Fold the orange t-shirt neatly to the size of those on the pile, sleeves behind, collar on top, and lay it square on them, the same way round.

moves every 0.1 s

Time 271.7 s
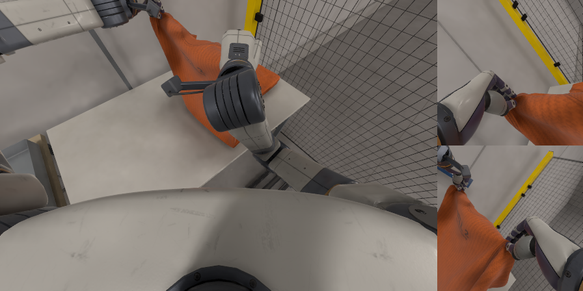C564 R507562336508577564509436576000t515545621i518559626m503558626r488551622l472553609e544611297 L448562408514577563483564425000t515464624i522449626m502450626r488452622l472451609e385535298 E500563

B465544501
B468540500
B474532500
B483521500
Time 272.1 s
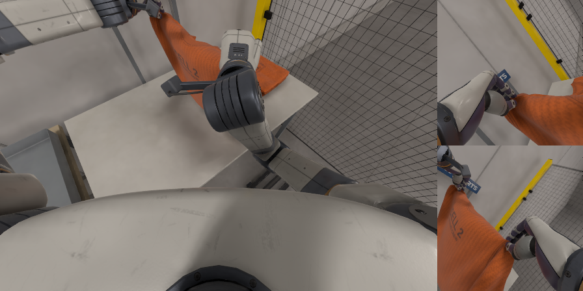C563 R507562336508576564509435576000t515545621i518559626m503558626r488551622l472553609e544612297 L448562408514576563484565425000t515464624i522449626m502450626r488452622l472451609e385535299 E500563

hold
hold
hold
hold
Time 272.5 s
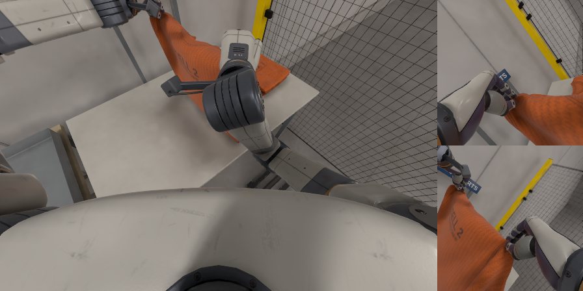C564 R507562336508577564509436576000t515545621i518559626m503558626r488551622l472553609e541611295 L448562408514577563483564425000t515464624i522449626m502450626r488452622l472451609e382535296 E500563

hold
hold
hold
hold
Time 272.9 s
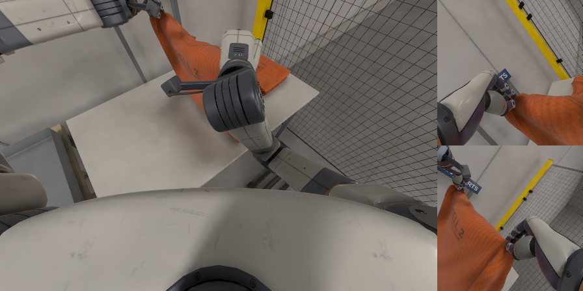C563 R507562336508576564509435576000t515545621i518559626m503558626r488551622l472553609e542612296 L448562408514576563484565425000t515464624i522449626m502450626r488452622l472451609e383535297 E500563

hold
hold
hold
hold
